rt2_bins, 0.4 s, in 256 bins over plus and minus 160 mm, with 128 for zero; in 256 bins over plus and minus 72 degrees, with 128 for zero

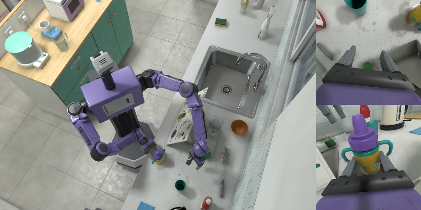R 465 91 41, 93 30 -21, 31 -95 0, 60. L 626 266 137, 5 -20 -98, -100 -9 -4, 72. Base. Camera 940 -27 1735, -43 15 -89, 44 89 -6

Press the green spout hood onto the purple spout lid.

0 128 128 128 128 128 128 119 111 190 100 122 129 148 59 128 128 128
